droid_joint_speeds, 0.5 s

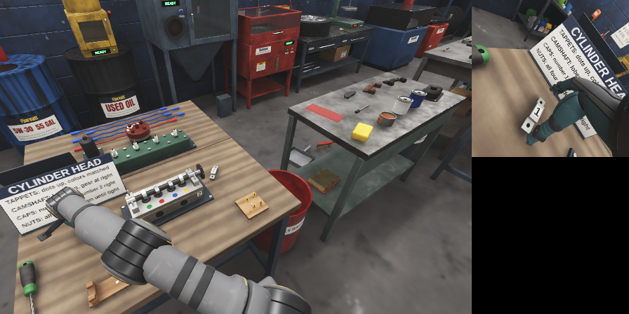R joints -39 63 -21 51 15 32 8, 631 315 55, 0 0 -100, 95 30 0, 81, tips 12 -11 103, 20 89 104, 5 90 105. Torso joints 535. Base. Camera 11 114 696, 64 -41 -65, -54 -84 0

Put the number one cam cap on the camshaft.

[0.02, 0.12, 0.03, -0.02, 0.01, -0.10, -0.01, 0.00, 0.000, 0.000, 0.000, 0.000, 0.000, 0.000, 0.000, 0.000, 0.000, 0.000, 0.000, 0.000, 0.000]
